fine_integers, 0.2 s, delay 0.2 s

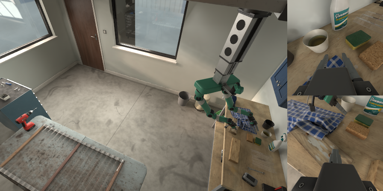R 338 293 933, 21 66 -72, 95 -30 0, 0. L 445 545 923, 75 17 -64, 22 -98 0, 46. Base. Camera 945 -1251 2569, -67 25 -70, 32 95 3
33794,29266,93254,-20618,-15171,-8334,0,44547,54469,92273,-27486,-2997,-12862,4583,0,0,0

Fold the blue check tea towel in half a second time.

33212,29531,94837,-20037,-15115,-8627,4000,44560,54442,92269,-27486,-2999,-12863,4583,0,-11,-3
